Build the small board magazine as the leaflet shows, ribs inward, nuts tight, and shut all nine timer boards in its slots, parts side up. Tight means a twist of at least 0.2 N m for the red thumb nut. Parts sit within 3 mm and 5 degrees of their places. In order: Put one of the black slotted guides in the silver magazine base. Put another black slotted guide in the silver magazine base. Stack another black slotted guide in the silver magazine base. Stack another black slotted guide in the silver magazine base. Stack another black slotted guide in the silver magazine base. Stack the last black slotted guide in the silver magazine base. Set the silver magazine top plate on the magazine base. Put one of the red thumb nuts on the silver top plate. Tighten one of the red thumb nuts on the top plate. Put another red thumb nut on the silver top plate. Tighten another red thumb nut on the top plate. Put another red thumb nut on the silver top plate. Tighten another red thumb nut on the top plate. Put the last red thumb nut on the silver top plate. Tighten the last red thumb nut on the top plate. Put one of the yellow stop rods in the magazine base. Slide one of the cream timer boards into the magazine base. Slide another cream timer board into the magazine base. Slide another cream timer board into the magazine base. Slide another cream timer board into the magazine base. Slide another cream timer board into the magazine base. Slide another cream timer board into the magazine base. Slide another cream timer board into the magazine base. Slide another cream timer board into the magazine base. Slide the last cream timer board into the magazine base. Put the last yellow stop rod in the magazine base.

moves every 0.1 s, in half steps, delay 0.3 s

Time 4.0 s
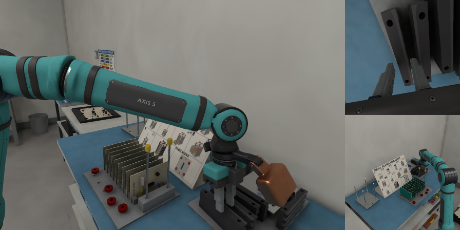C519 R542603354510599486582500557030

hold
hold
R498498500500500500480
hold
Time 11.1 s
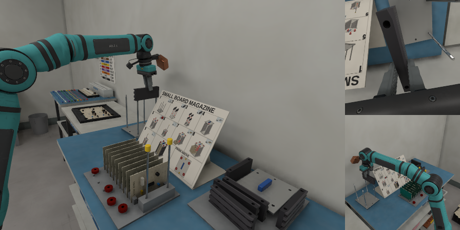C519 R471556507513598512432500573019

hold
R498496498
hold
hold
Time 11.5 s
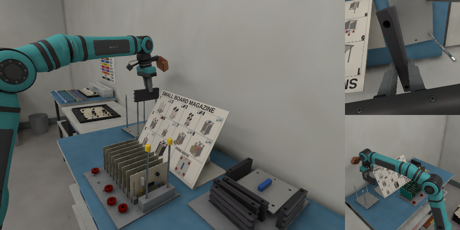C519 R471558507513598512432500573019

hold
hold
hold
hold
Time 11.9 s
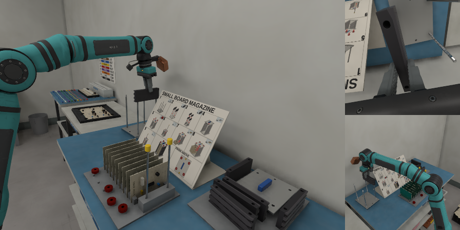C519 R471558507513598512431500573019

R500498498
R500498500
hold
R498498500
R495498497
R493498495500500500500
R495498495
R497498492
R499498492
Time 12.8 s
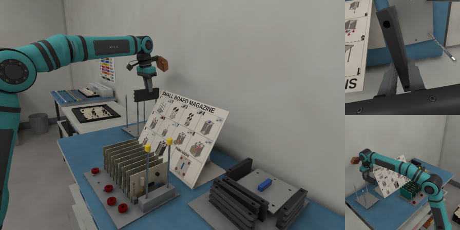C519 R471558507513598512432501573019

R498496498
R499498496
hold
hold
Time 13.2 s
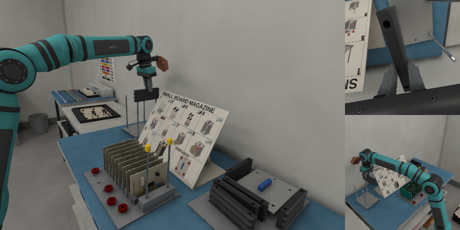C519 R471558507513598512432500573019

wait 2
R499498496
R501500496
R504500497
R502500500
R498500500
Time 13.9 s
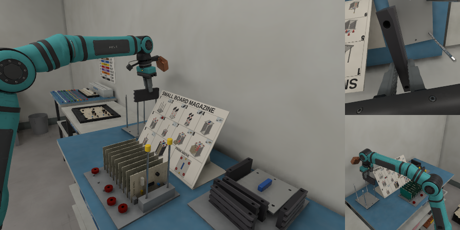C519 R471558507513598512432500573019

R496500499
R493500495
R495500493
R497498490
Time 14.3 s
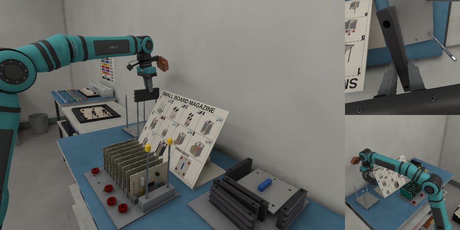C519 R471558507513598512432501573019

R501496490
hold
R498496498500500500500
R498496498
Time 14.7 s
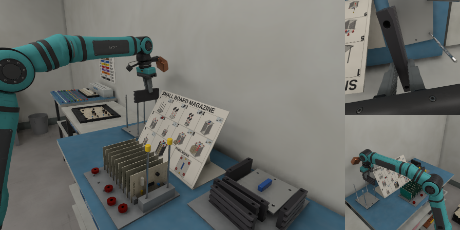C519 R471558506514598513432500573019

hold
hold
hold
hold
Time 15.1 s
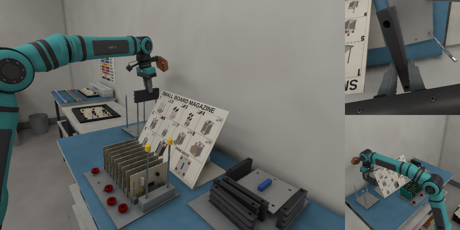C519 R471558506514598513432500573019

hold
R498492498
R498488498
R498484498
R500482498
R500480498
R500480498
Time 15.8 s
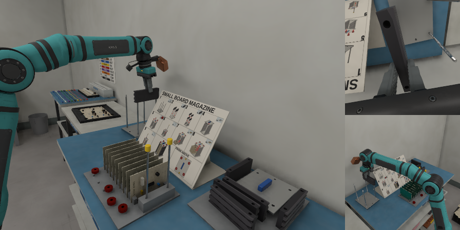C519 R471558506514598513432500573019

R497482496
R497482496
R500482498
R500482498
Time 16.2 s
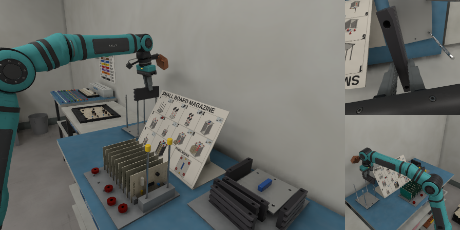C519 R471555506514598513432500573019

R500482498
R498484498
hold
hold
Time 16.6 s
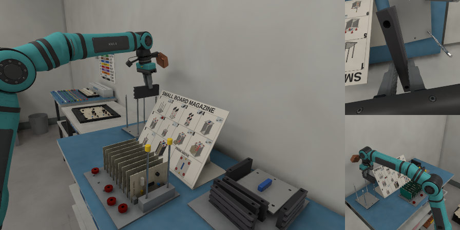C519 R471553506514598513432500573019

R500496498
hold
hold
hold
R500500498
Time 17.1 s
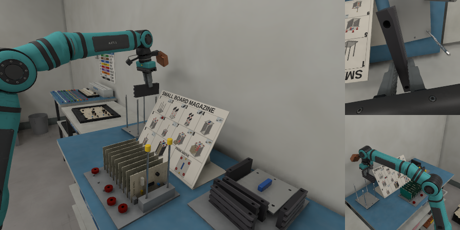C519 R471551506514598513432500573019

R500504498498500500500
R500508498
R500510498498500502500
R500510498498500502500
R500510498
R500510498
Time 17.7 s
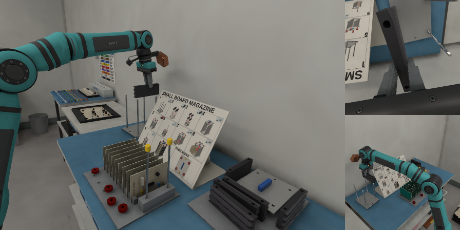C519 R471552507514598512432501573019

R498510498
R498510498
R498512498
R500510498
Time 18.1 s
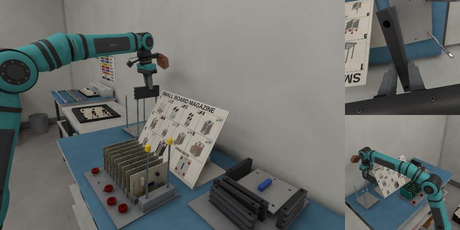C519 R471555507513599511432500573019

R500510498
R500510498
R500508498
hold
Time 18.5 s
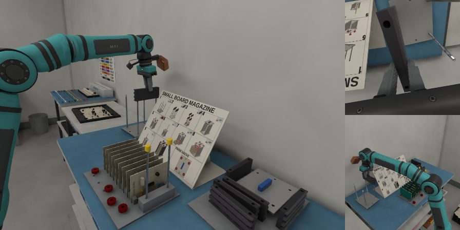C519 R471557507513599511432500573019

R500496498
hold
hold
hold
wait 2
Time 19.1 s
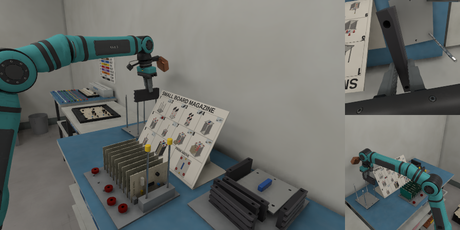C519 R471558507513599511432500573019

hold
R500498500
hold
R498498500
hold
R496498499
R495498497
R497498494
hold
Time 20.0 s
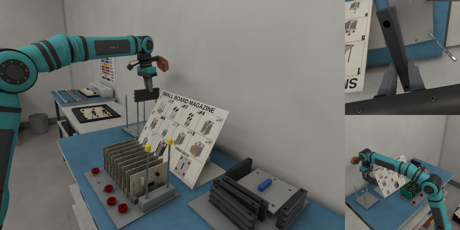C519 R471558507513599511432500573019

R501496494
hold
R503496495
R502496498
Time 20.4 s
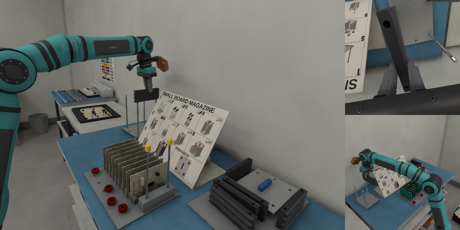C519 R471558507513598512432500573019

R502498500
R500498500
R500500498
R497502496
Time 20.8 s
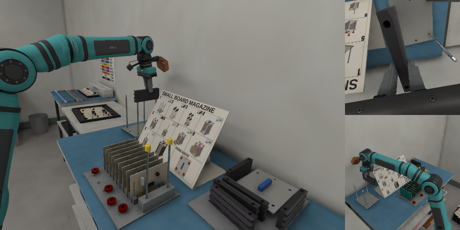C519 R471558507512599512432500573019

hold
hold
hold
R500508498
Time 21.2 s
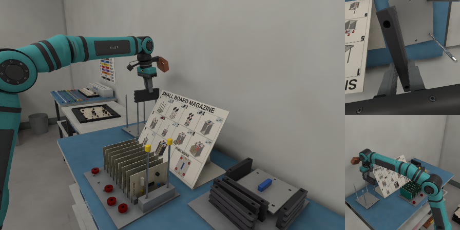C519 R471559507513599512432500573019

R500524498
R500554498
R500582498
R499606496
